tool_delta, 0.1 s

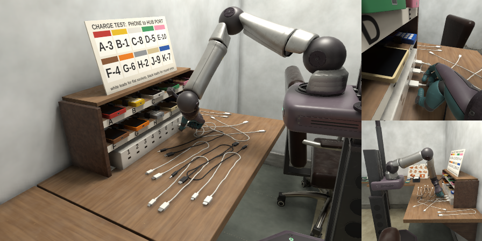R -2 458 1056, -37 87 33, 66 0 75, 9, tips 17 30 106, 18 65 108, 6 43 73, -10 41 64, -22 40 58. Base. Camera 479, -2 37 93, 100 5 0

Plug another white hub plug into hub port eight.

R501500498500500500499t500500500i500500501m501501501r500500501l500500501 B500500500
